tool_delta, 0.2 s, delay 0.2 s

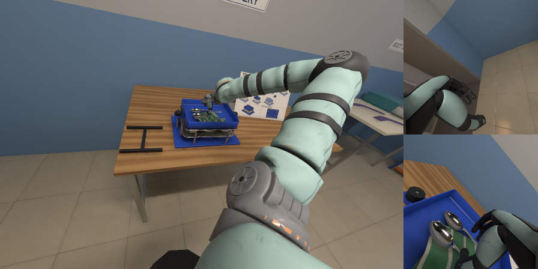R 88 355 588, -3 99 12, -24 -13 96, 22, tips 14 15 91, 14 63 92, 5 37 62. L -534 292 -244, 0 100 0, 85 0 -53, 32, tips 12 -17 105, 18 -62 105, 4 -62 106. Base. Head -56 35. Camera 514, 12 66 74, 98 -18 0

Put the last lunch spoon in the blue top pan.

R507505433500500496536t500475512i499525512m500500500 L500500500500500500501t500501500i500500500m500500500 B500500500
